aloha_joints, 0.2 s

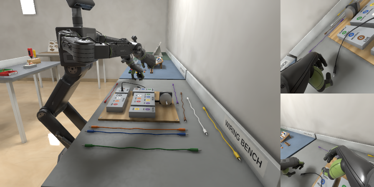R joints 80 57 -84 110 92 -33 46, 488 -81 205, -17 67 -72, 96 29 5, 22, tips 15 28 124, 24 65 126, 6 65 125, -10 40 66, -22 39 59. L joints 77 49 -104 129 30 -68 83, 410 131 46, 0 0 -100, -98 20 0, 11, tips 17 -29 107, 18 -66 108, 6 -43 75, -10 -40 67, -22 -39 60. Torso joints 422. Base. Camera 516 -1204 407, -6 94 -33, 100 6 0
[1.348, 0.861, -1.819, 2.246, 0.525, -1.193, 1.449, 0.11, 0.017, -0.029, 0.107, 0.018, -0.066, 0.108, 0.006, -0.043, 0.075, -0.010, -0.040, 0.067, -0.022, -0.039, 0.060, 1.390, 0.988, -1.462, 1.912, 1.611, -0.579, 0.794, 0.23, 0.015, 0.028, 0.124, 0.024, 0.065, 0.126, 0.006, 0.065, 0.125, -0.010, 0.040, 0.066, -0.022, 0.039, 0.059, 0.422, 0.000, 0.000, 0.000]

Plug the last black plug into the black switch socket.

[1.318, 0.812, -1.798, 2.251, 0.506, -1.345, 1.608, 0.11, 0.017, -0.029, 0.106, 0.018, -0.065, 0.108, 0.006, -0.043, 0.075, -0.010, -0.040, 0.067, -0.021, -0.039, 0.060, 1.391, 0.988, -1.461, 1.912, 1.612, -0.580, 0.794, 0.23, 0.015, 0.028, 0.124, 0.024, 0.065, 0.126, 0.006, 0.065, 0.125, -0.010, 0.040, 0.067, -0.021, 0.039, 0.059, 0.422, 0.000, 0.000, 0.000]
